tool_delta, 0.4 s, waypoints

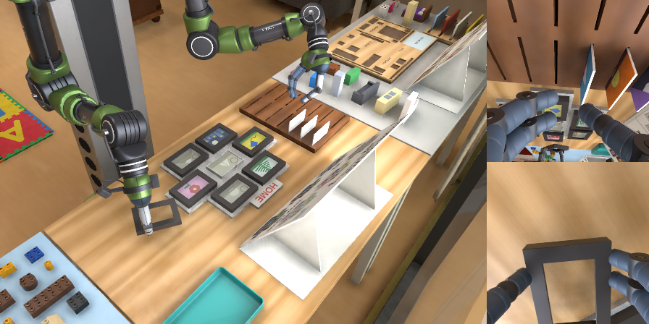R -209 791 593, 0 100 2, -34 -2 94, 69, tips 0 -42 144, 12 44 146, -12 44 146. L 199 734 1025, -38 81 -44, 76 0 -65, 19, tips 0 19 146, 12 -17 146, -12 -17 146. Base. Camera 839, 2 71 71, 100 -4 0

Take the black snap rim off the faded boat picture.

R503498528500500501485t500542486i500465493m500465493 L501500499500500500501t500500500i500500500m500500500 B500500500
